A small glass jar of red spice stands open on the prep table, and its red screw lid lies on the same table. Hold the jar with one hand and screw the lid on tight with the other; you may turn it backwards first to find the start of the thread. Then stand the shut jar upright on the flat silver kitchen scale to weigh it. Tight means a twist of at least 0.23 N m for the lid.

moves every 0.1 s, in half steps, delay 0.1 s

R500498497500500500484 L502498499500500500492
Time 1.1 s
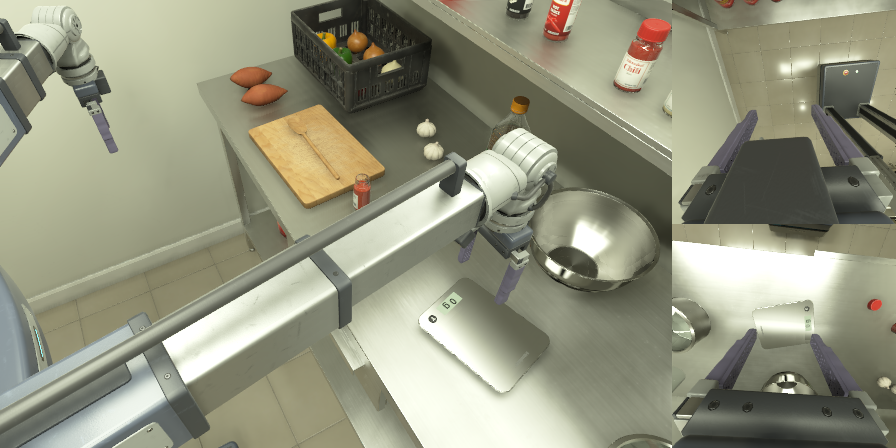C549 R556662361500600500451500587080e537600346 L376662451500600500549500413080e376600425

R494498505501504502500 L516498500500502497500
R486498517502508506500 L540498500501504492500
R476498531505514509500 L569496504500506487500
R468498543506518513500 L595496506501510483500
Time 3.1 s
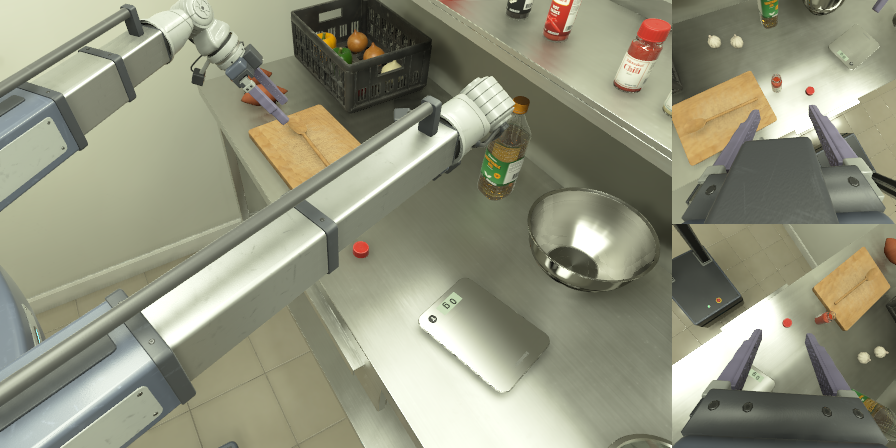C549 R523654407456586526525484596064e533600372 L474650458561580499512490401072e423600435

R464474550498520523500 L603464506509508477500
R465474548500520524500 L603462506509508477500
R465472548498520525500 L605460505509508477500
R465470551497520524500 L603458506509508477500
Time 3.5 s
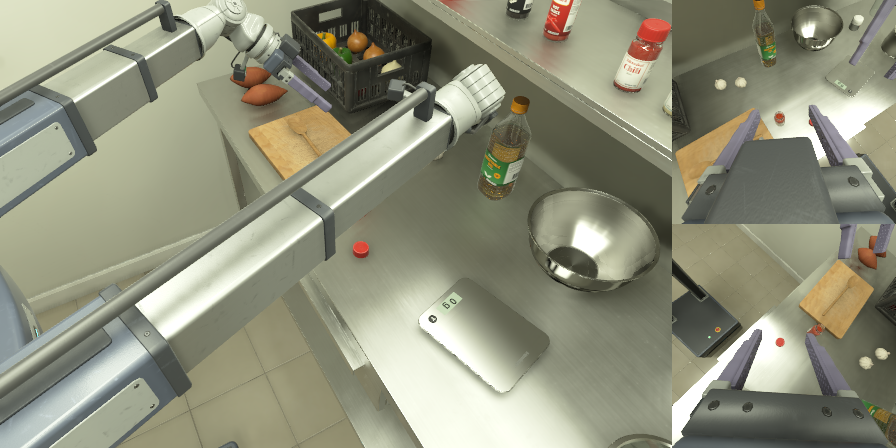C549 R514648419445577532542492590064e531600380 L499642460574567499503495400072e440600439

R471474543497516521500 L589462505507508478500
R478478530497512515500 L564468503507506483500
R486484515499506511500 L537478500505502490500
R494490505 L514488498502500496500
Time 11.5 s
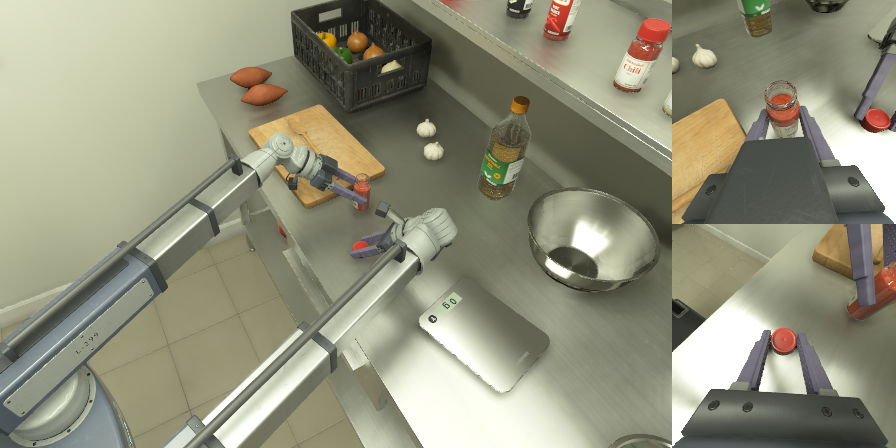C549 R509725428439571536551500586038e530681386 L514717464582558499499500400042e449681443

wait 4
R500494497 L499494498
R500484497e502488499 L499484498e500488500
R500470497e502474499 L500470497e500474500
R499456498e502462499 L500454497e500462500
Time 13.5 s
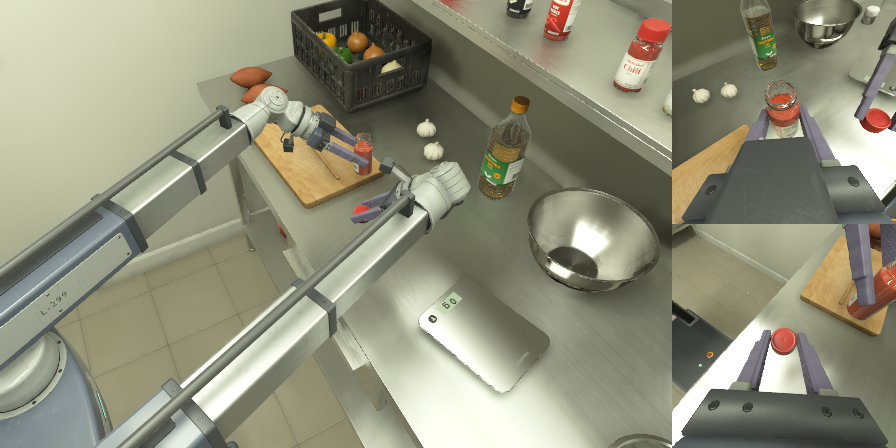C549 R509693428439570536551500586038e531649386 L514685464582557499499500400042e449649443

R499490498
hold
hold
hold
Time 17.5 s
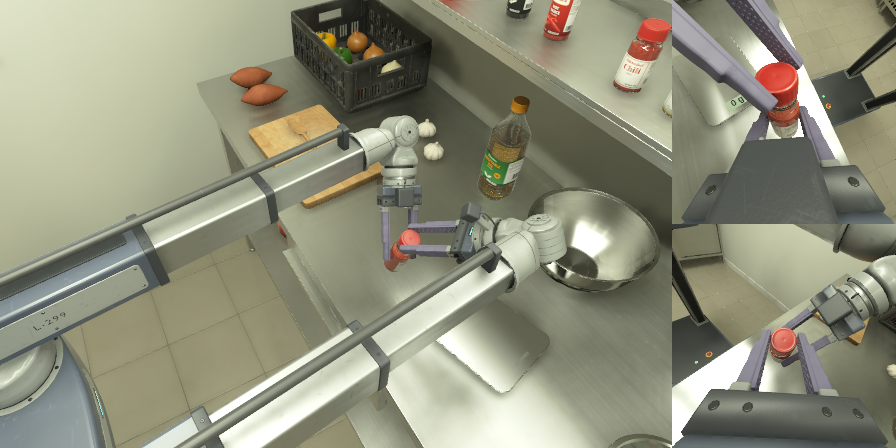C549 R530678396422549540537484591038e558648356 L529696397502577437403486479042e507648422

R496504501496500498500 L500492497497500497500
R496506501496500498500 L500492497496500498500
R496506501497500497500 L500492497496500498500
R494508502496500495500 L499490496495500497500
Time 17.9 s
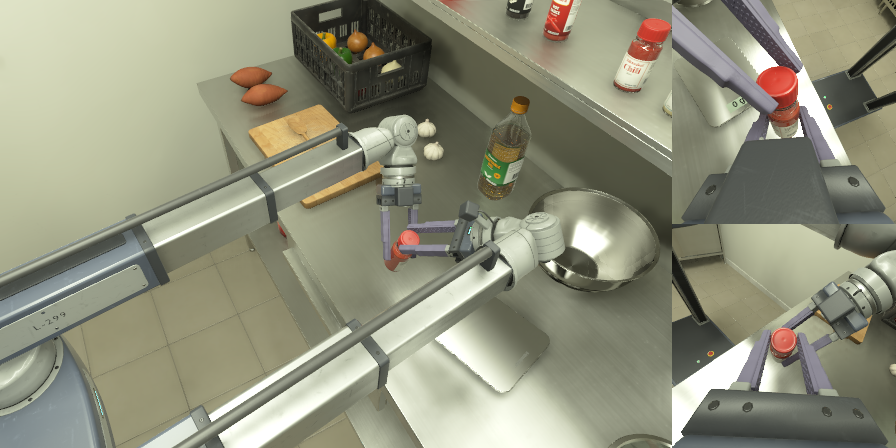C549 R530679396423550539537485592038e558648357 L529696397503577436403487479042e506648423

L500488494
R495508504 L500488494494500500500
hold
R495506504499502496500
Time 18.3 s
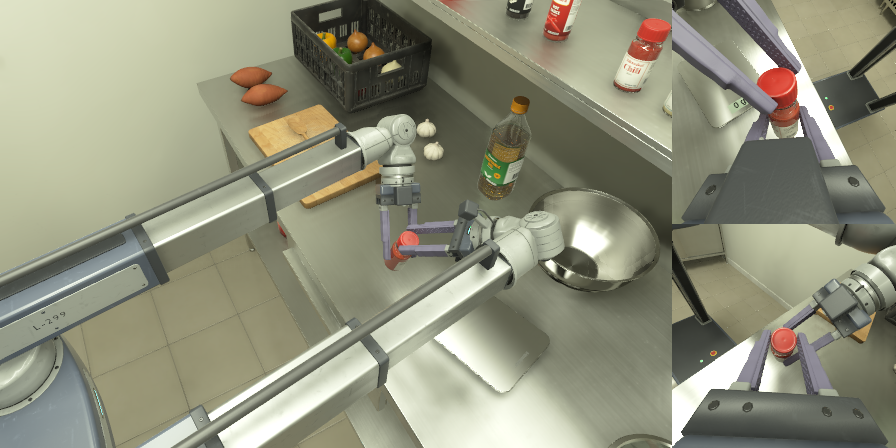C549 R530680396423551538537487592038e558648357 L529695397505576435403488480042e506648423

hold
hold
R494494500504500499500 L499492496497498503500
R497486497510498502500 L497492497497496503500
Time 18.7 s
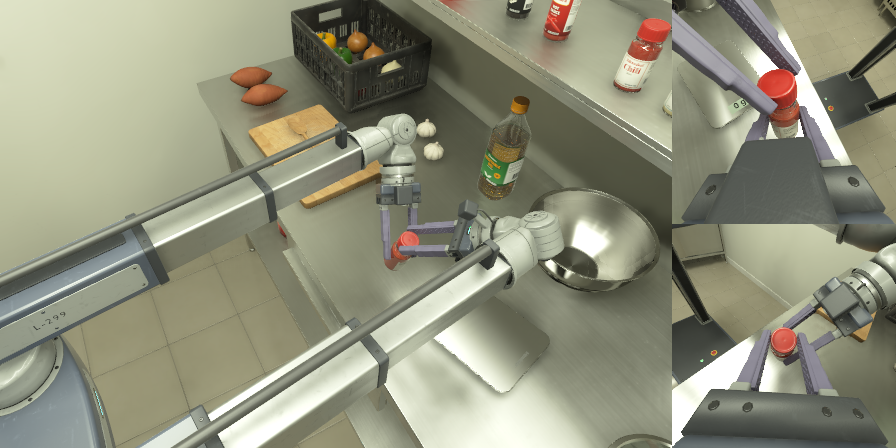C549 R530680396423551538537487592038e558648357 L529695397504576435403488480042e506648423

R497486497 L499494498498496504500
R497490497504500502500
hold
L497498500
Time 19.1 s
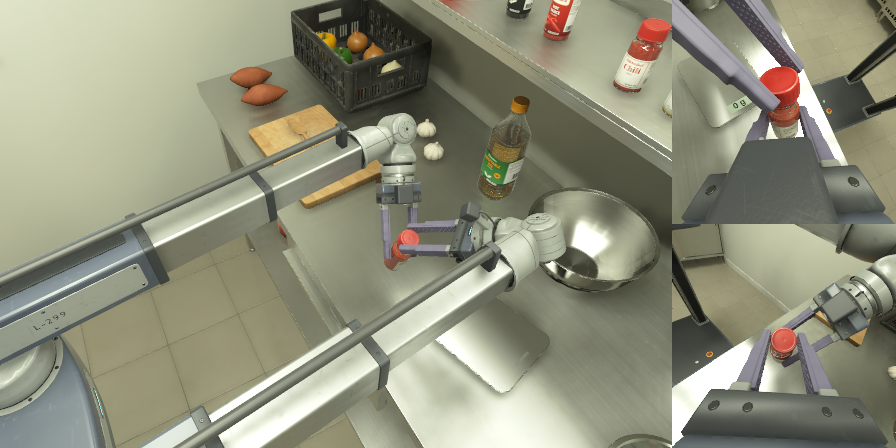C549 R530678396422548540536484592038e558648356 L529695397504575434403486478042e506648424

hold
R500498497
R500498494 L499496498499500498500
R499500496
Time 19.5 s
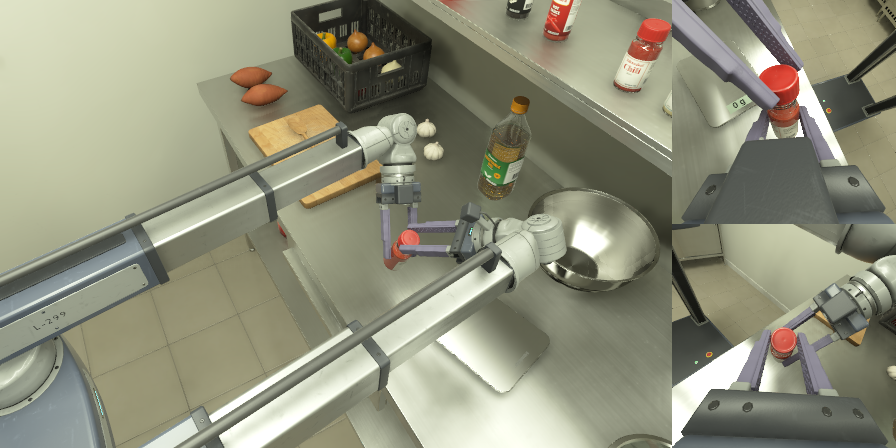C549 R530678395422548540537484592038e558648356 L529695397504575434403486478042e506648424

R499500498499500498500 L499494498499500498500
R497502500 L499494498499500498500
R497502500499500498500 L499494498499500498500
R497500500
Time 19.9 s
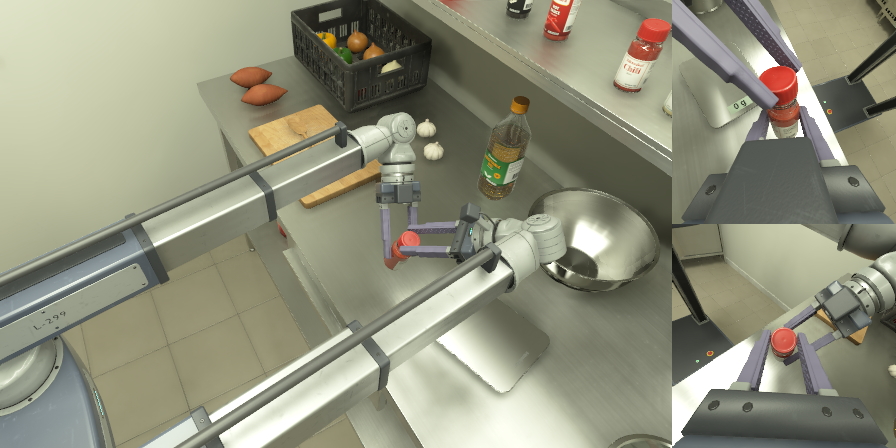C549 R530679395422549540537484592038e558648356 L529694397505574433403487478042e506648424

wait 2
R496500501
hold
R493500501
R493500501499498498500
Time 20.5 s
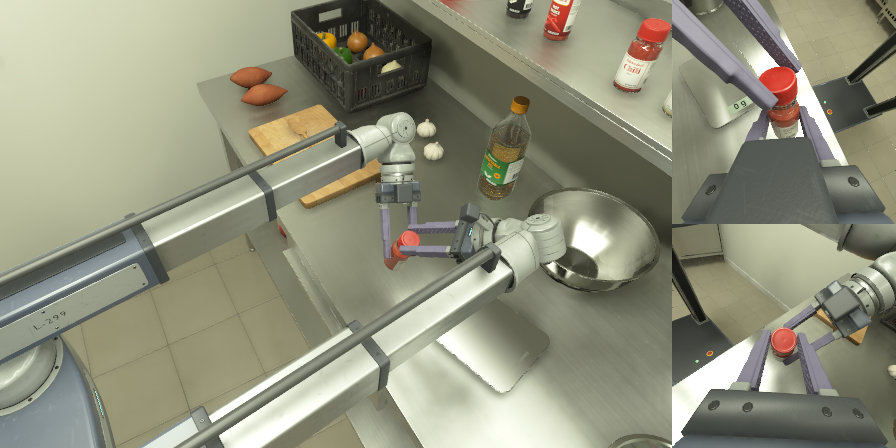C549 R530679395422549540537484592038e558648356 L529694397505574433403487478042e506648424

L500496497
hold
hold
R496502501500500497500 L498500501501498502500
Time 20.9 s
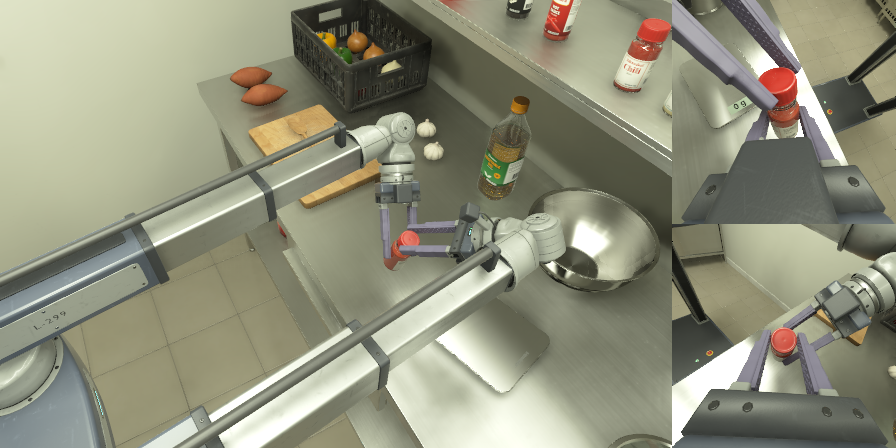C549 R530679396422549539536484592038e558648356 L529694397505574433403487478042e505648424

R497502500505498496500 L497504503504496505500
R497500500505498496500 L497502503504496505500
hold
hold
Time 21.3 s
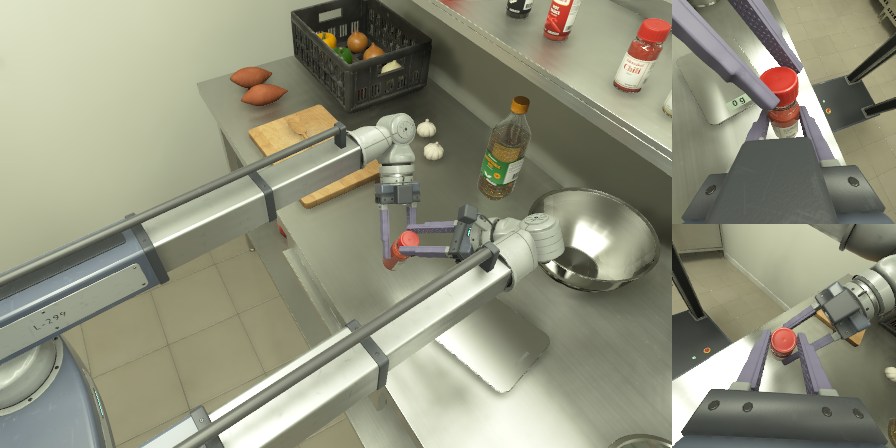C549 R530679396423550540535481592038e558648356 L529695398505575434404485476042e506648424

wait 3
R499498498
L499496498499500498500
R497500500499500498500
L499496498
R496502501499500498500 L499494498499500498500
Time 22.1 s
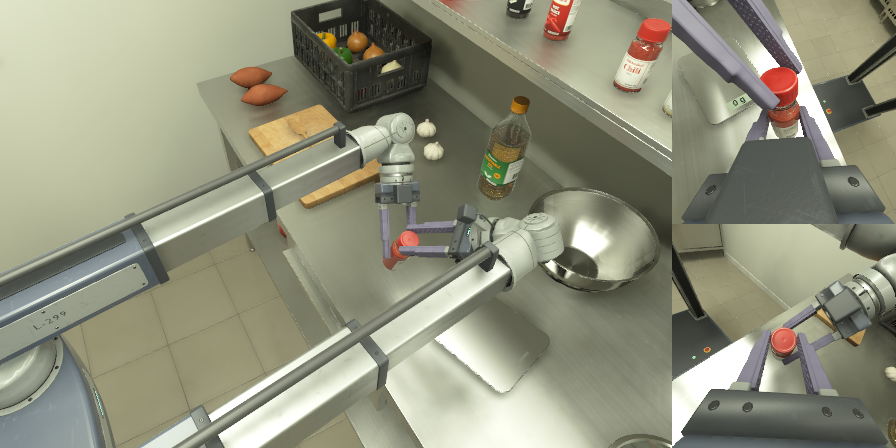C549 R530680396423550540535481592038e558648356 L529695398505575434404485476042e505648424

L500494497
R496504501497500497500
hold
hold
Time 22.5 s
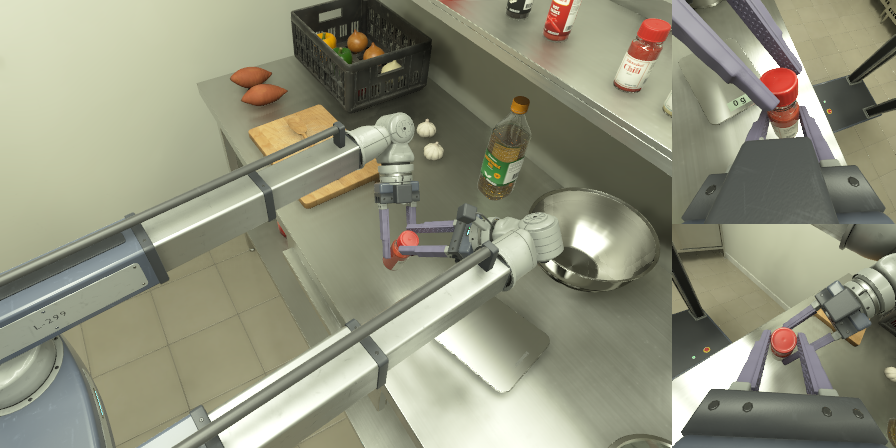C549 R530680396423550540535481592038e557648357 L529695398506575434404486476042e505648424

R496502498
R496502498499500498500 L499494498497500500500
R499496496500500500500 L499492496496498501500
R502490496503500503500 L500490494
R502490496504500502500 L500490494496498501500
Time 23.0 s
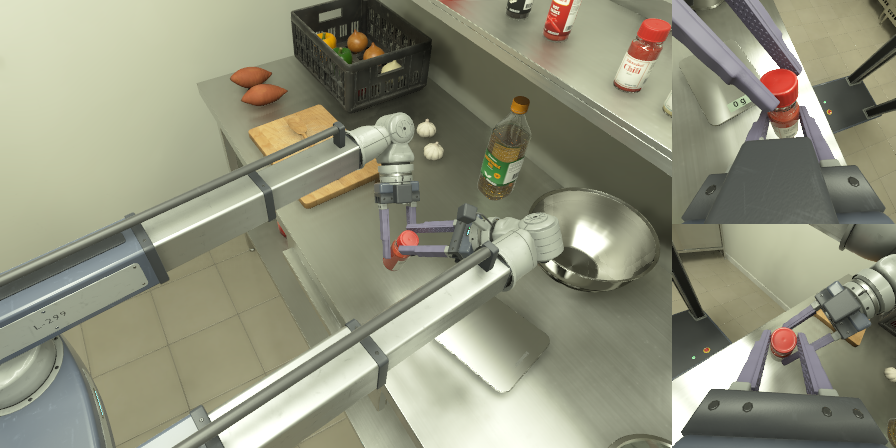C549 R530679396423550540535481592038e558648356 L529694397506574433404486476042e505648424

R500490497504500502500 L500490494496498501500
hold
L499496496
R499498498
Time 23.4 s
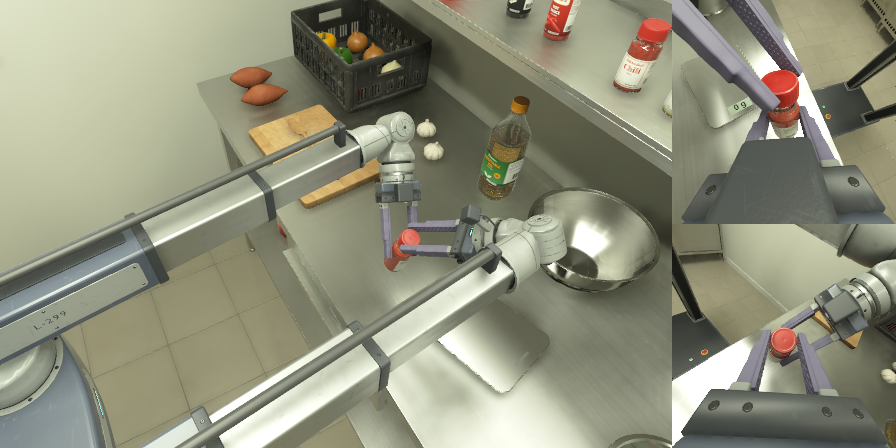C549 R530678396422548541535479591038e559648355 L529693396506572431405484475042e505648424

R499502498499500498500 L499500498502502499500
R497504500497500497500 L500502500504502499500
R497506500495500497500 L500502500504502499500
R497508500495502497500 L498502501504502499500
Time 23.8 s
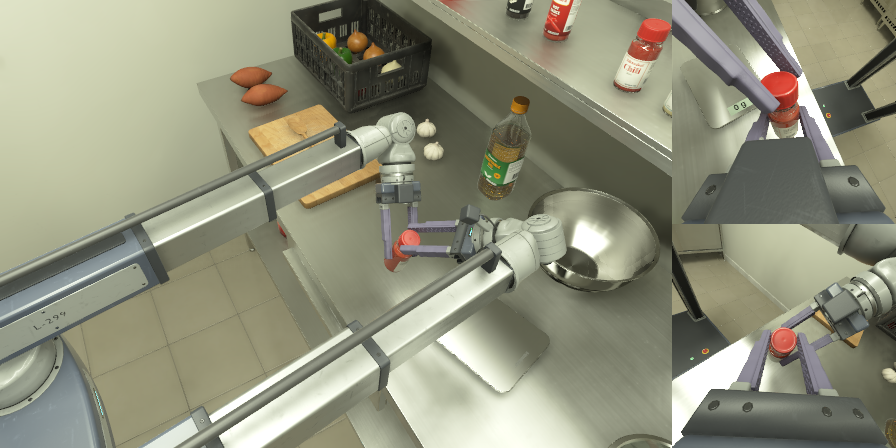C549 R530679396423549540535480592038e558648356 L530694396506574433404485476042e506648423

R497506500495502497500 L498502501
R497504497497500497500
L499498498502500499500
hold
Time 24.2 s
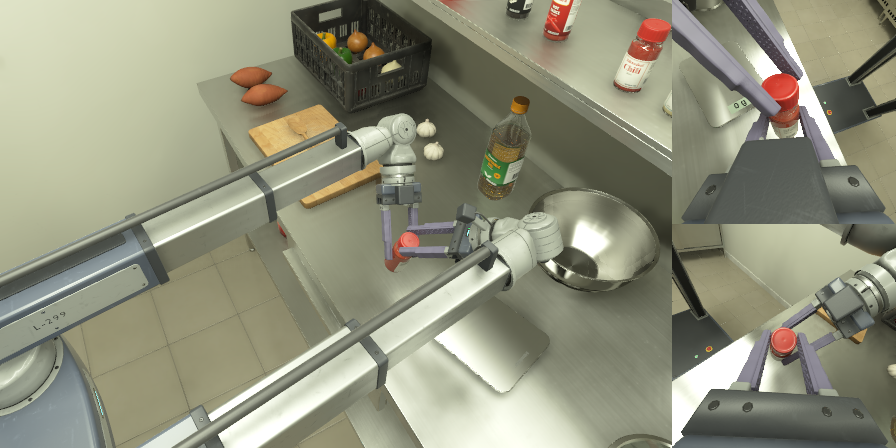C549 R530680396424552539535482592038e557648357 L530695397505575434404486476042e506648423

hold
R494500502499500498500 L497498503
R493504504497500497500 L495498504
R493504504 L494496502499502498500
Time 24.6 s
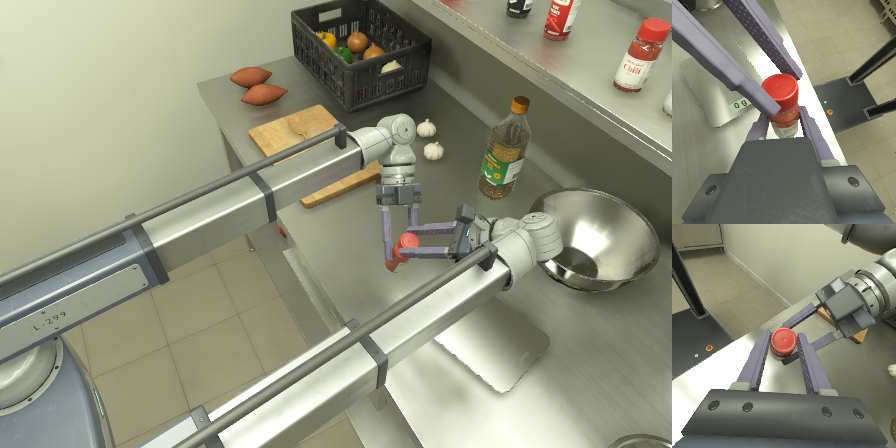C549 R530681396424553539535483592038e557648357 L530695397506575434404486476042e505648423

R496502501497500500500 L497494500
L499494498499500498500
R499498498500500500500
hold
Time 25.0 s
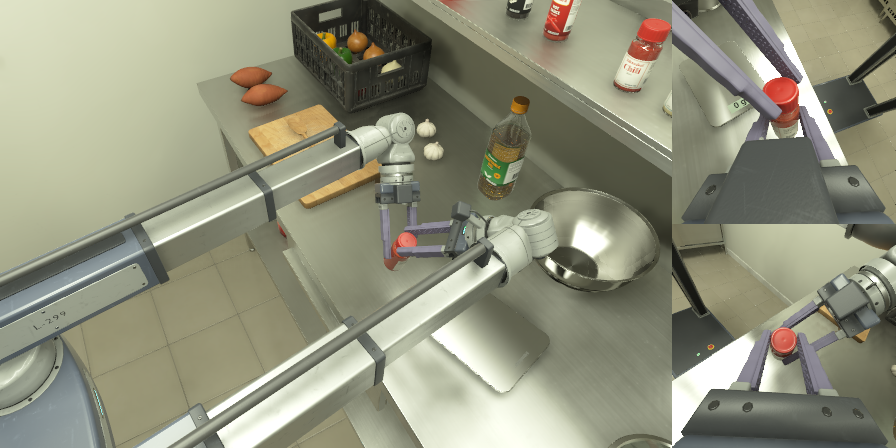C549 R529682397425554538535484592038e556648358 L529695397506575434404487477042e505648424

hold
R499498498496516501500 L500496497500488494500
R498498501491530505500 L502496499501478492500
R497496500490538506500 L500496497502474490500
R498498501490538506500 L500496497502472490500
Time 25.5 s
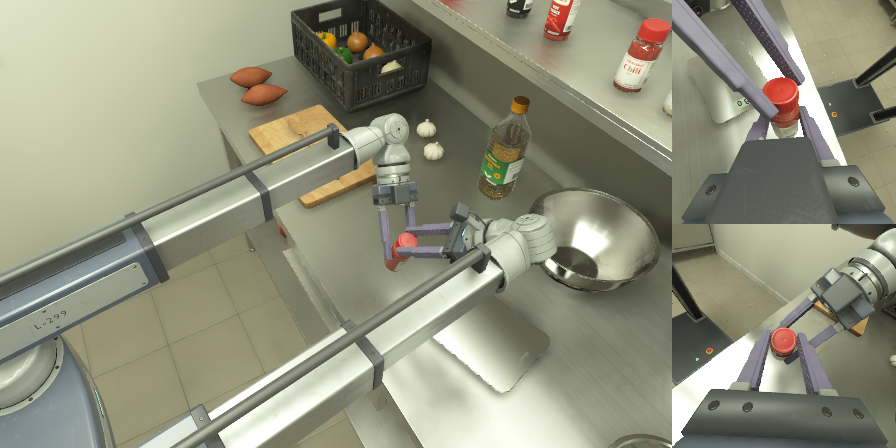C549 R529682397428554544544487589038e554648355 L530695397513575435405490469042e501648423

R500498500491538508500 L502496499502470490500
R500498500492538507500 L502496499503470492500
R500498500492538507500 L502496499503472492500
R500498500494538508500 L500496500503472492500
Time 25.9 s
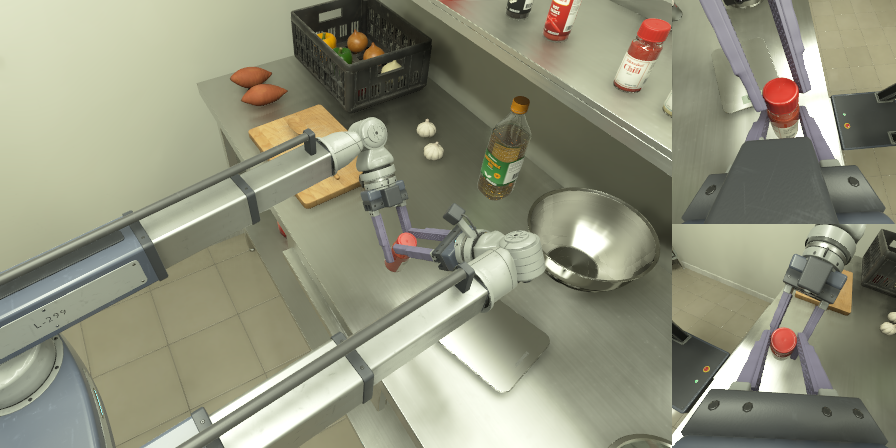C549 R530682397439554558567495574038e547648346 L530695397530575441413496450041e491648418

R500498500494538508500 L500496500505470493500
R500498500494538508500 L500496500505470493500
R500498500495538510500 L500496500505470493500
R500498500495536510500 L500496500506472492500
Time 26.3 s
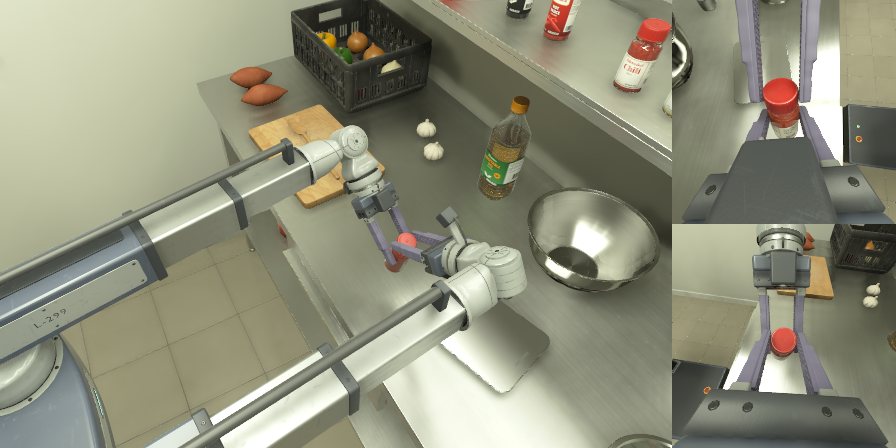C549 R530682398456554572586503551038e536648338 L530695397547575453427502431041e480648410

R500498500495538510500 L500496503508470493500
R500498500496538511500 L500496503508472493500
R500498500496536511500 L498496501508472493500
R502498499496536511500 L498496501509472495500
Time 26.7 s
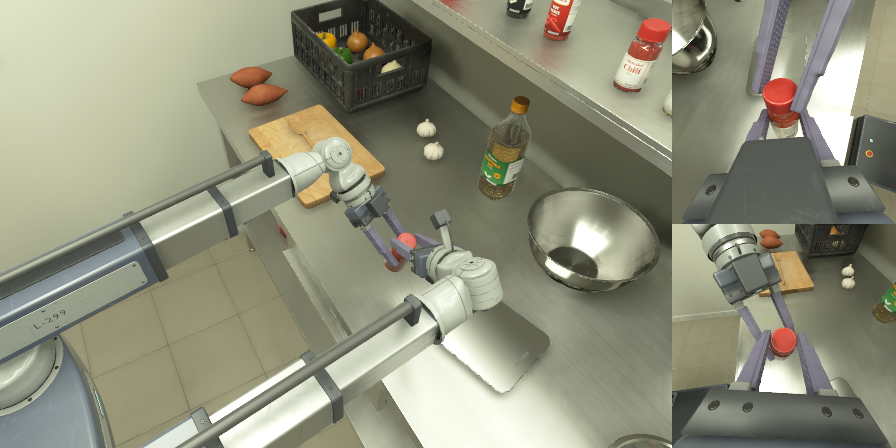C549 R530682398473554579596511525038e526648333 L530695398558575468443509418041e473648402

R502498499498536513500 L500496503509472495500
R500498500498536513500 L498496504510474497500
R500498500497536515500 L498496504510476497500
R502498499499534514512 L498496501510478497500
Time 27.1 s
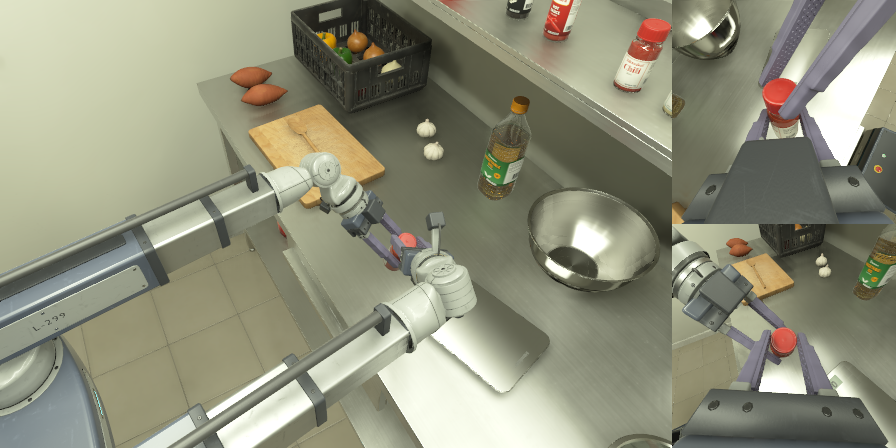C549 R531682398487554583598519502038e519648331 L530694398565574483459515410041e469648395

R500498497499520508500 L498496501509486498500
hold
L500498500500500500500
R498498501500498500500 L500498497497502500500
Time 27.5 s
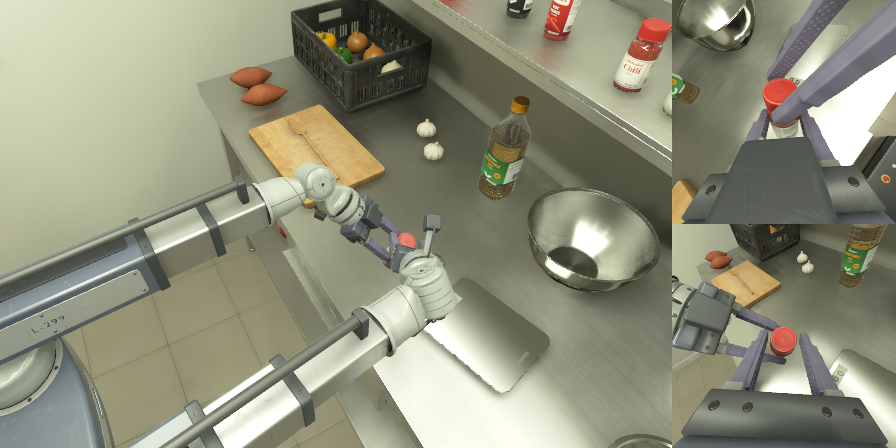C549 R531682398497555584596525487050e513648330 L530694399567574494469521407041e467648389

R498496501500486494500 L499498496494510500500
R497494500504474489500 L500496494490518501500
R499494498504466486500 L502496496490522501500
R499496498504464486500 L502496496490524501500
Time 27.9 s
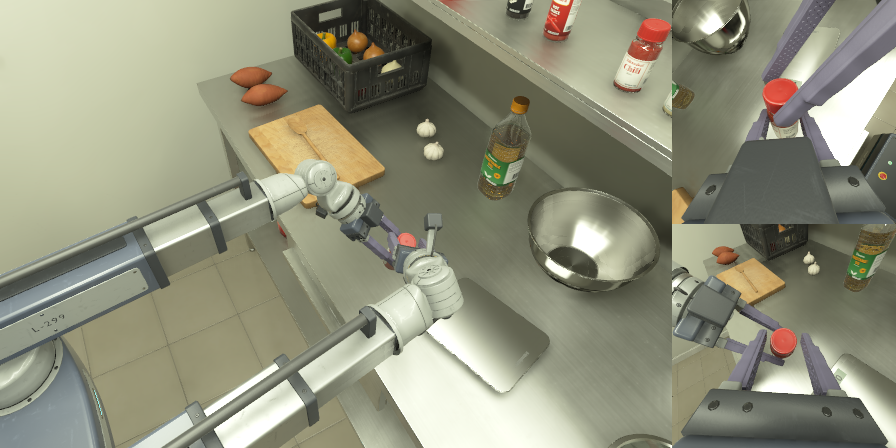C549 R531681398490554584598520499050e519648331 L531694398566574485461516409041e469648394

R497496500505464488500 L500496494490526503500
R496494498505464488500 L499496496490528503500
R496494498505464490500 L499496496491528502500
R496496498505464490500 L499494496491528502500
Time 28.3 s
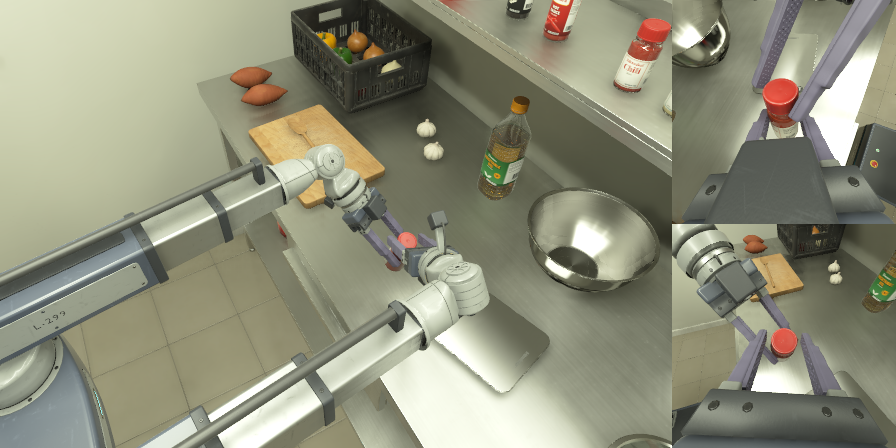C549 R530681398473553580596510526050e528648333 L531694398560573467444509417041e474648404

R497496497506464492500 L499496496493528504500
R497494497506462492500 L497496497493530504500
R497496497506462492500 L497496497494530505500
R496496498505464493500 L499496498494530505500
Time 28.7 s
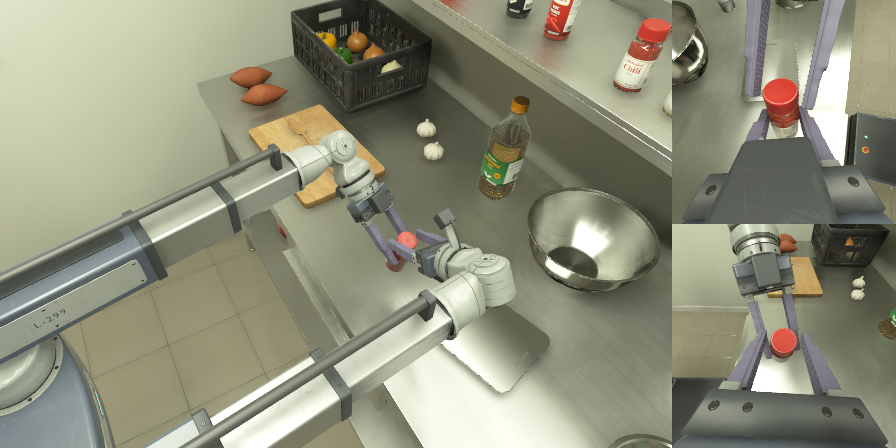C549 R530680398458552574588504548050e536648337 L531693397551573454430504429041e479648410

R496498498505464493500 L497496497494530505500
R497498497505462493500 L497498497495532507500
R497498497508462493500 L497498497497530505500
R497496497508464493500 L497498497497530505500
